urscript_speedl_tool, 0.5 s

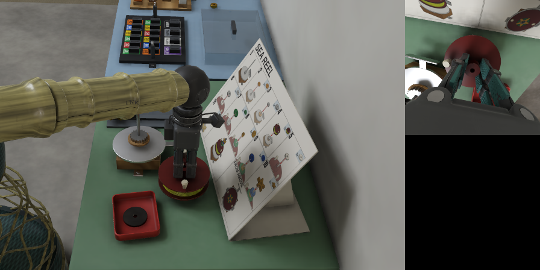R 2 801 784, -1 100 0, 3 0 -100, 26. Camera 881, 4 67 74, 100 -6 0

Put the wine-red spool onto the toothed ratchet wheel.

speedl(in_tool([-0.022, -0.022, -0.223, 0.00, 0.00, 0.00]), a=5)
rq_move(215)
